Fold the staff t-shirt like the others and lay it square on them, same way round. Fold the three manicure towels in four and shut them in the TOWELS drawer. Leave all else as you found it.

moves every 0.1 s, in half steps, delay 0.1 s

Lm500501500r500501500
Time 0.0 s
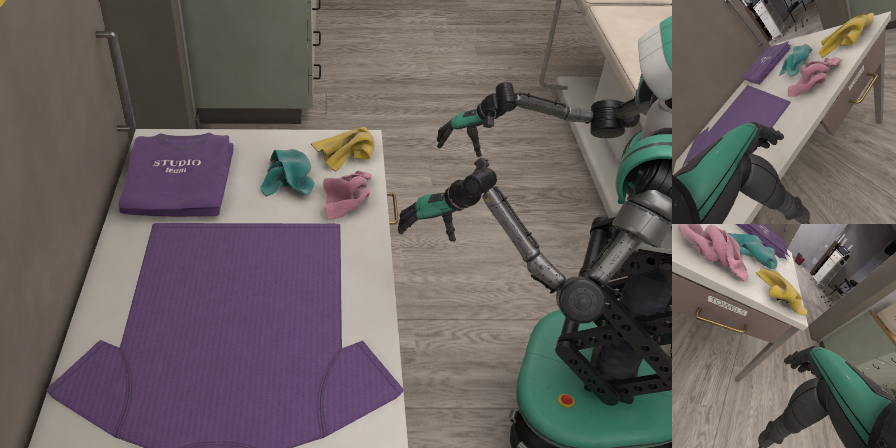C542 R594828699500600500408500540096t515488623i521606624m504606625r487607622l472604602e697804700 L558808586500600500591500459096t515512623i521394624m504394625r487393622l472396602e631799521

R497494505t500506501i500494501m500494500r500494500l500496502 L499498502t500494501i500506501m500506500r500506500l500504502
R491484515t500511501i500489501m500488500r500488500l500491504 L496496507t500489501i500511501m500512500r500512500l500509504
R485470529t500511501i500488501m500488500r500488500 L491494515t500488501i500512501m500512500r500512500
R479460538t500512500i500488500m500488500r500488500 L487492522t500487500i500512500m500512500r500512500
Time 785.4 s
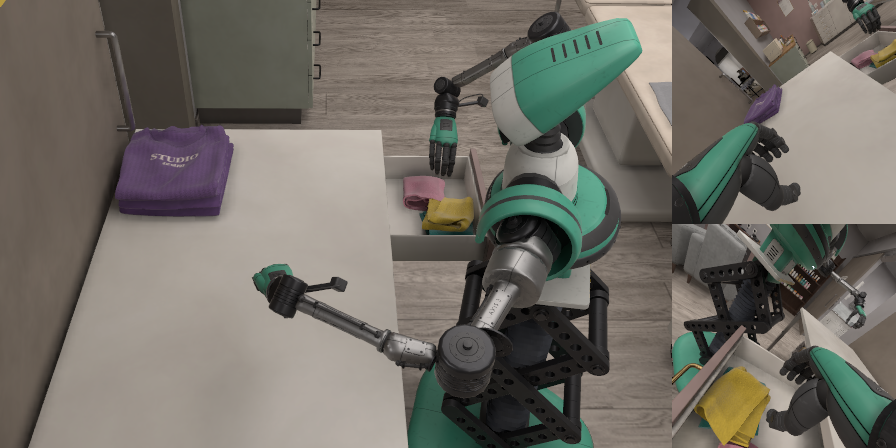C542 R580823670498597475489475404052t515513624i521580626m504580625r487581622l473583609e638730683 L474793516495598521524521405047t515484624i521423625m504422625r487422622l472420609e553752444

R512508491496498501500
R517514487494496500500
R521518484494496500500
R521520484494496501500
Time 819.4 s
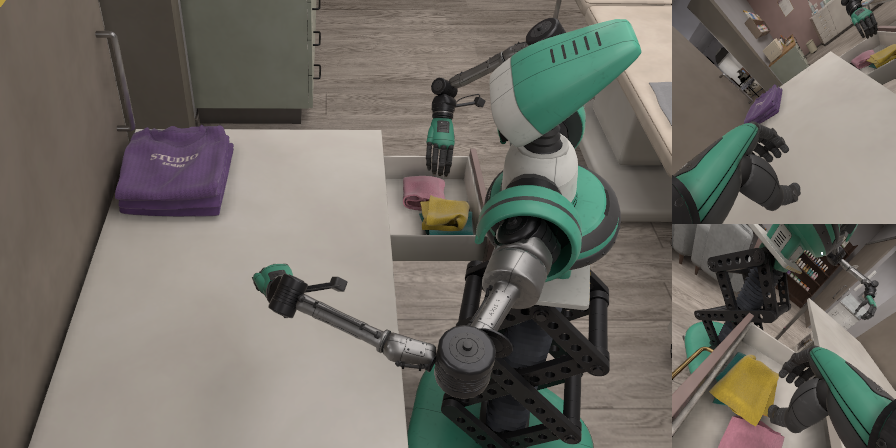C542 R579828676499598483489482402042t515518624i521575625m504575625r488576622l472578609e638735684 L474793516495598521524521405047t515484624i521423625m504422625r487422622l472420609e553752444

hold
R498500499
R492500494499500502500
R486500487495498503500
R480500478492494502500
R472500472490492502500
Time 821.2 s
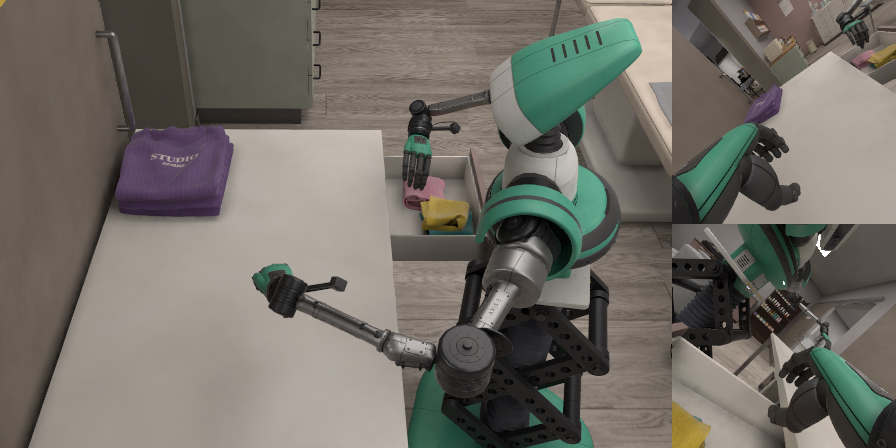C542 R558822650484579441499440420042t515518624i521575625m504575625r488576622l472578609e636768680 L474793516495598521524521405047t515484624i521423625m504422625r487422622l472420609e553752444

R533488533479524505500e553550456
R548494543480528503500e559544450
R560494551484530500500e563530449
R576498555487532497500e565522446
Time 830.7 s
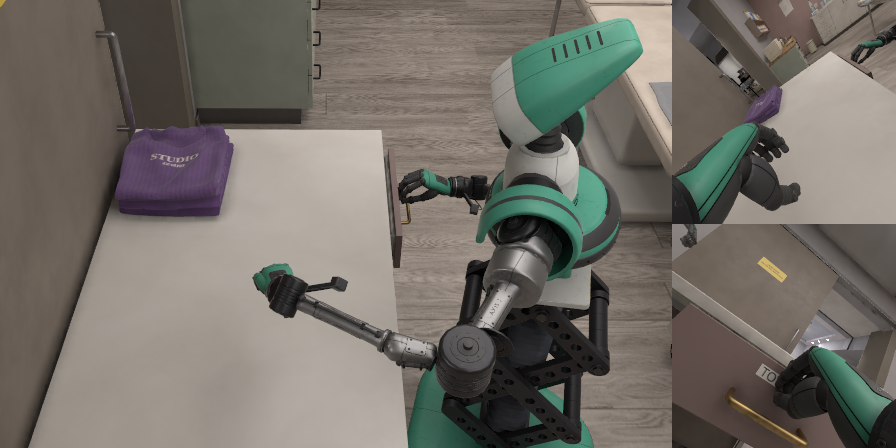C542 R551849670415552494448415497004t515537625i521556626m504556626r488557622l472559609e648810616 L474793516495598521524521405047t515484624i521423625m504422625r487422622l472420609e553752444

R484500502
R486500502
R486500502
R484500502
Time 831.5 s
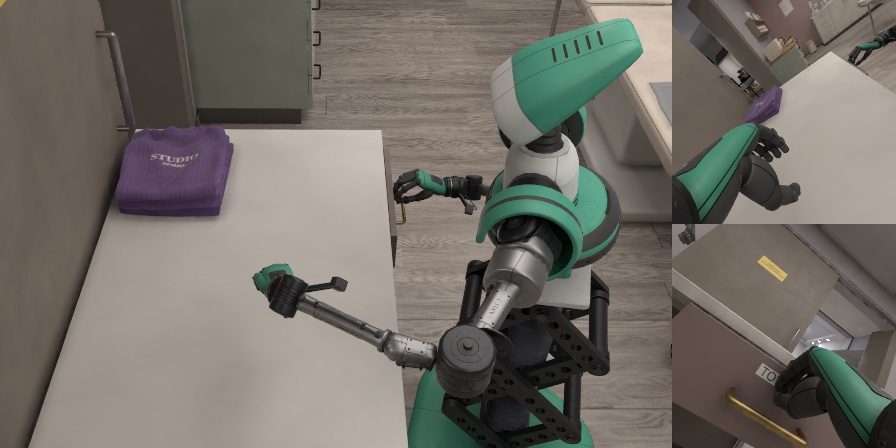C542 R547850670415552494448415497004t515537625i521556626m504556625r488557622l472559609e646811617 L474793516495598521524521405047t515484624i521423625m504422625r487422622l472420609e553752444

R485498500m499507503
R484500500
R484500500
R485500500
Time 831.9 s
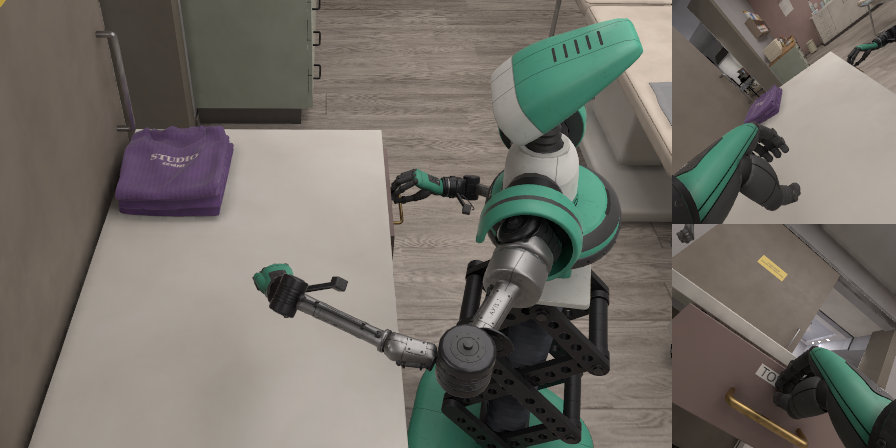C542 R545850670415552494448415497004t515537625i521556626m504556626r488557622l472559609e645811617 L474793516495598521524521405047t515484624i521423625m504422625r487422622l472420609e553752444

R486500502
R486500502
R485500500
R485500500
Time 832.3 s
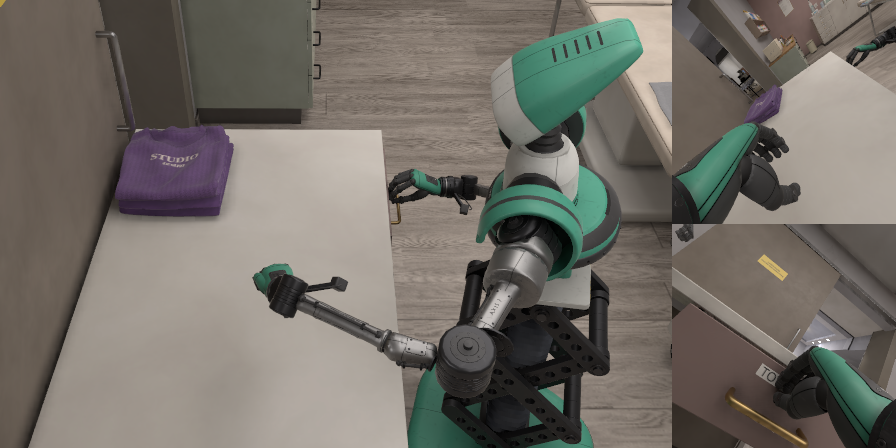C542 R544850670415552494448415497004t515537625i521556626m504556626r488557622l472559609e644812617 L474793516495598521524521405047t515484624i521423625m504422625r487422622l472420609e553752444

R484500500
R484500500
R486500502e502500516
R486500502502498500500e507498521
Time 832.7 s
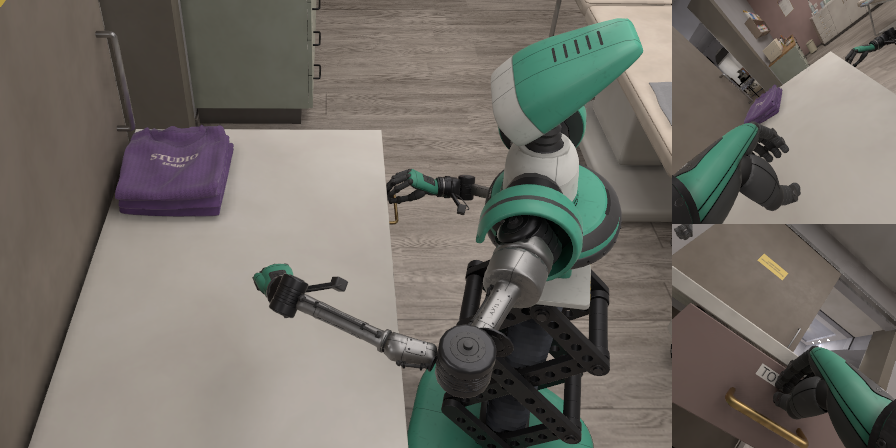C542 R542850670415552494448415497004t515537625i521556626m504556626r488557622l472559609e643812617 L474793516495598521524521405047t515484624i521423625m504422625r487422622l472420609e553752444

R486500502m499508502e505498519
R482500501e497498513
R480502501m499510503
R498502500i500502500
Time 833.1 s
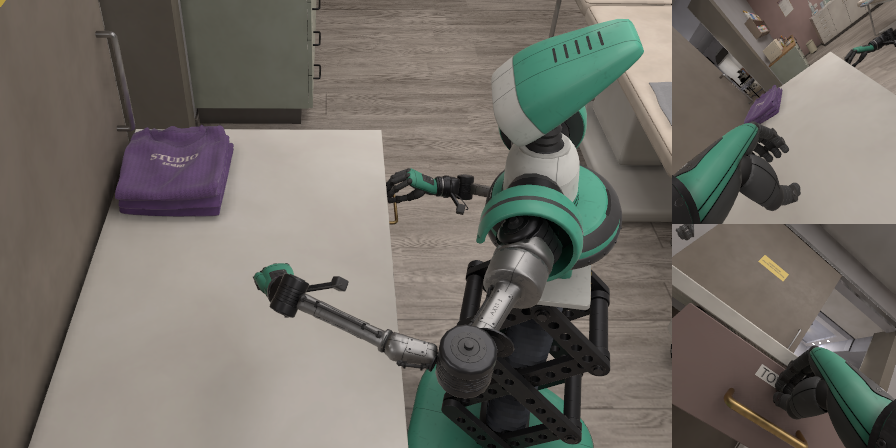C542 R541849670415552494448415496001t515537625i521554625m504553623r488556622l472559609e644812620 L474792516495598521524521405047t515484624i521423625m504422625r487422622l472420609e553752444

Ri501503501m499513505
hold
hold
Ri500499500
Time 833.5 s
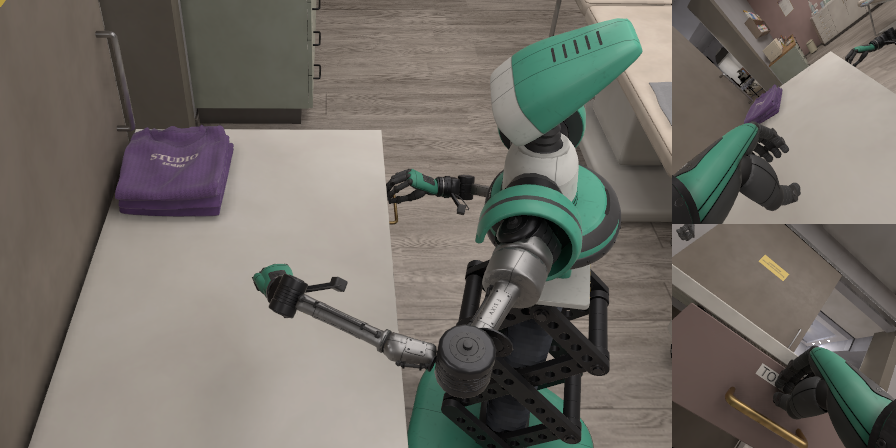C542 R542850670415552494448415496005t515537625i521557626m504557625r488556622l472559609e645811620 L474793516495598521524521405047t515484624i521423625m504422625r487422622l472420609e553752444

hold
R496498501t500497500i499503500m500512503r500504500l500503500
R511496501t500491500i500509500m500519502r500509500l500508500
R527494501500498498500t500486500i500514500m500522501r500509500l500509501
R537492501t500483500i500516500m501524499r500511500l500514501
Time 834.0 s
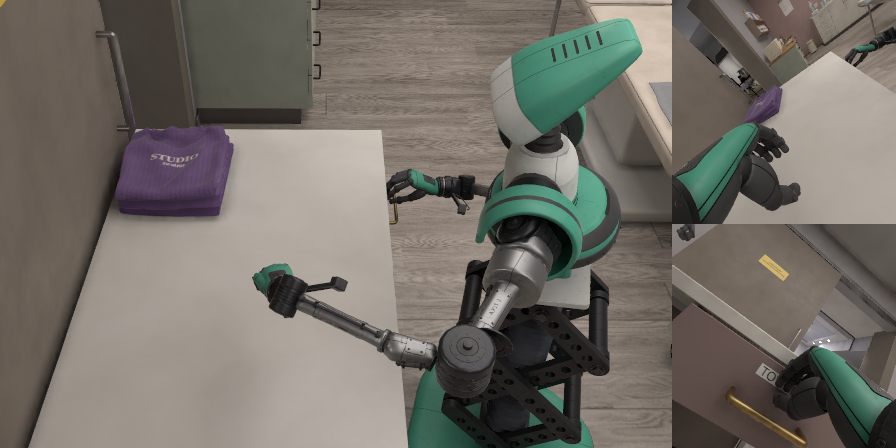C542 R543849670415552494448415496012t515534625i521560626m504563626r488560622l472562609e645811620 L474793516495598521524521405047t515484624i521423625m504422625r487422622l472420609e553752444

R539494500500500498500t500482500i500517500m501519498r500514500l501517500
R539494500t500485500i500515500m500508499r500518500l500516499
R540494502m499500500l501510499
R534488504500498498500m499496500l500505500
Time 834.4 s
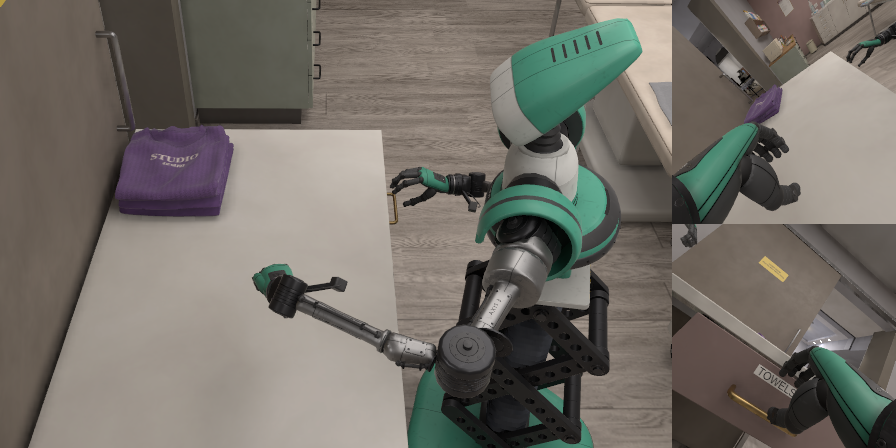C542 R550848670416553493447415496056t515513625i521580626m505589625r488577622l472582610e650809618 L474793516495598521524521405047t515484624i521423625m504422625r487422622l472420609e553752444

R528484505499498496500m500497500l500502500
R533476506500498494500
R543470507502498491500
R548466508501498489500e549468506
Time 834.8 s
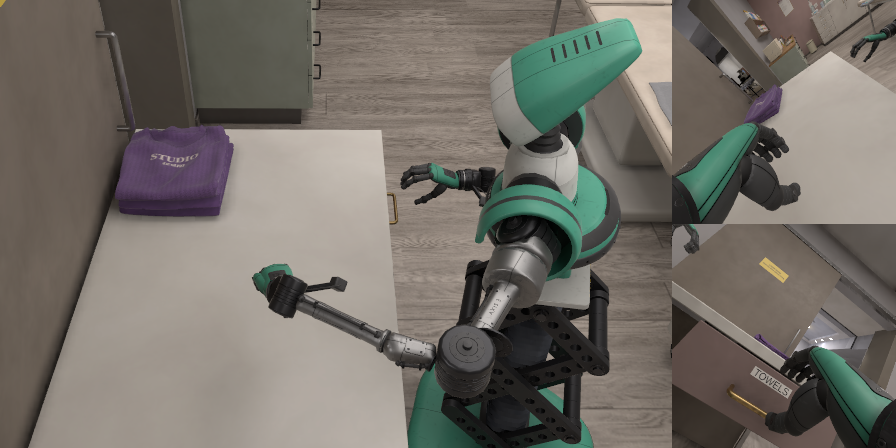C542 R558845671417556492444417495061t515509625i521585626m504585625r488584622l472587609e656806617 L474793516495598521524521405047t515484624i521423625m504422625r487422622l472420609e553752444

R546466509499498490500e547468506
R546466509500496492500e542468504
R546466509502496491500e538468503
R546466509502498491500e537466501
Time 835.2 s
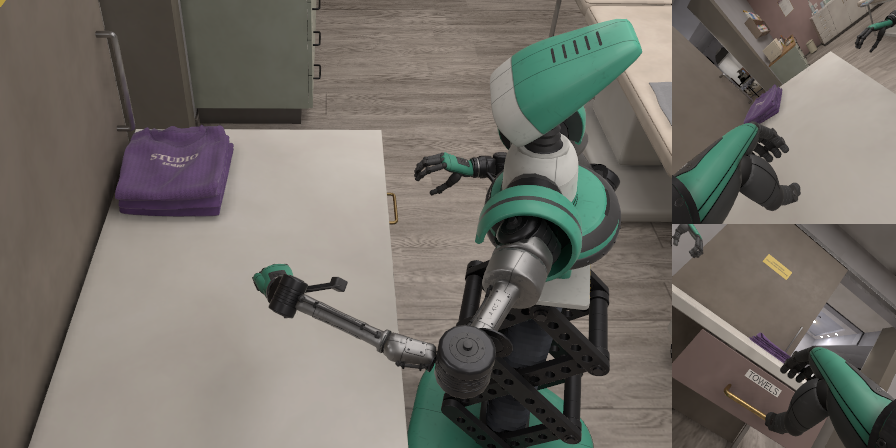C542 R568838672422562491438422494061t515509625i521585626m504585625r488584622l472587609e666799618 L474793516495598521524521405047t515484624i521423625m504422625r487422622l472420609e553752444

R545468507500498492500
R536474505500498494500
R526482504501498496500
R513492503
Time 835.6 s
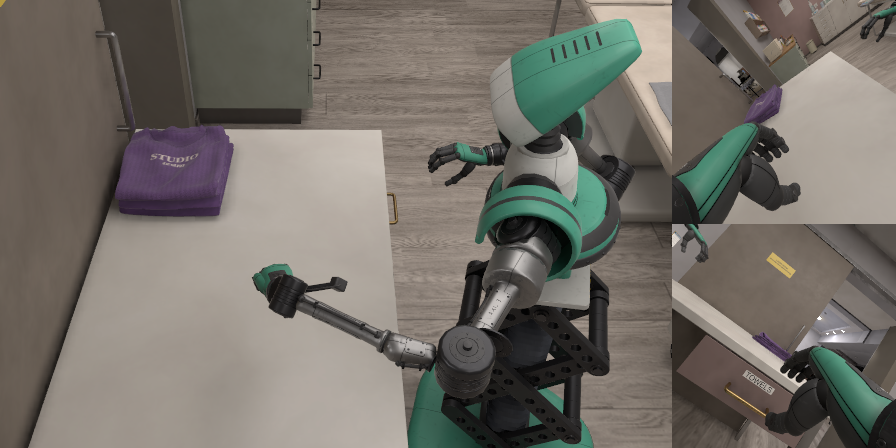C542 R577832673426567490434426492061t515509625i521585626m504585625r488584622l472587609e673793618 L474793516495598521524521405047t515484624i521423625m504422625r487422622l472420609e553752444

hold
hold
hold
hold
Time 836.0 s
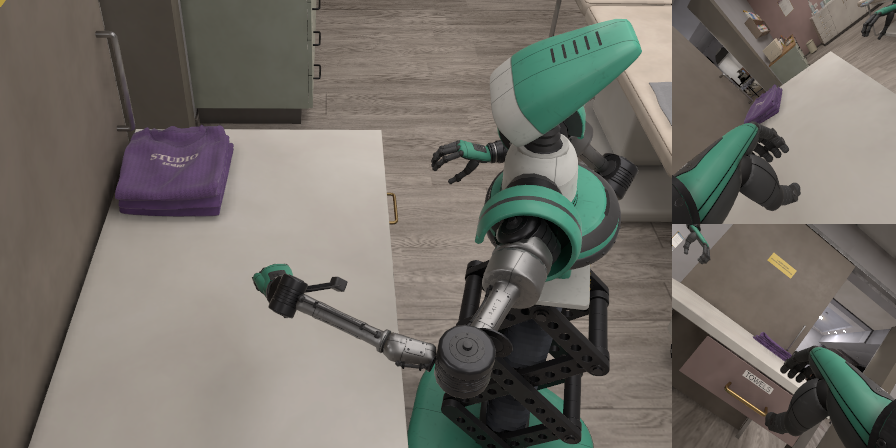C542 R578831674427567490433426491061t515509625i521585626m504585625r488584622l472587609e674792618 L474793516495598521524521405047t515484624i521423625m504422625r487422622l472420609e553752444

hold
hold
hold
hold
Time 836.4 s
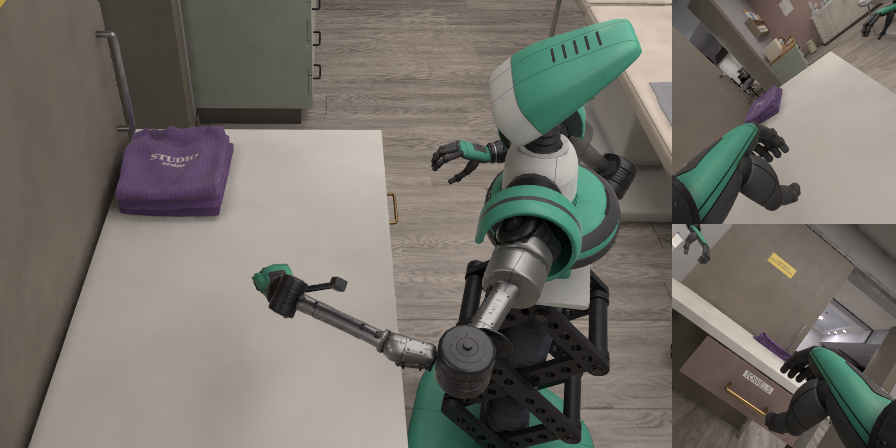C542 R578831674427567490433426491061t515509625i521585626m504585625r488584622l472587609e674792618 L474793516495598521524521405047t515484624i521423625m504422625r487422622l472420609e553752444

hold
